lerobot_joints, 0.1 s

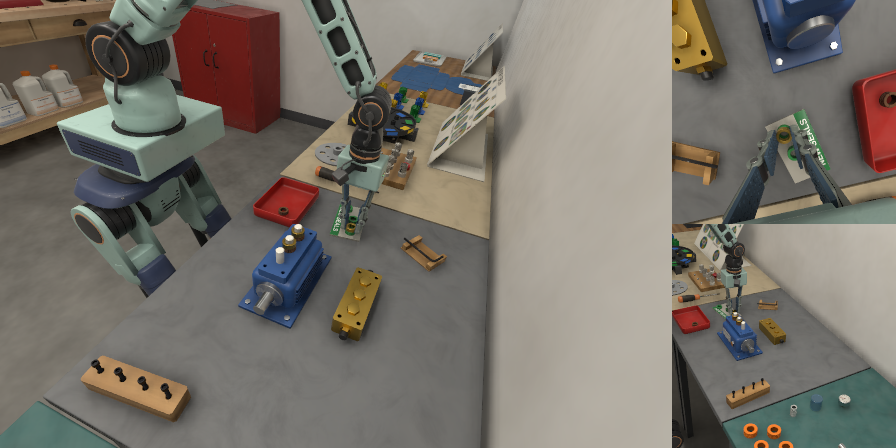R joints -8 42 1 105 -1 34 -80, 509 81 39, -1 0 -100, -100 0 1, 23. Torso joints 389. Base. Camera 651 -516 541, -22 73 -64, 92 37 10
{"j1.pos": -8.4, "j2.pos": 41.6, "j3.pos": 1.2, "j4.pos": 104.6, "j5.pos": -0.8, "j6.pos": 34.1, "j7.pos": -79.8, "grip.pos": 17, "t1.pos": 389.4, "forward.pos": 0.0, "left.pos": 0.0, "turn_left.pos": 0.0}

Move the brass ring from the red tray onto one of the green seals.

{"j1.pos": -8.4, "j2.pos": 41.5, "j3.pos": 1.3, "j4.pos": 104.7, "j5.pos": -0.8, "j6.pos": 34.1, "j7.pos": -79.9, "grip.pos": 26, "t1.pos": 389.3, "forward.pos": 0.0, "left.pos": 0.0, "turn_left.pos": 0.0}
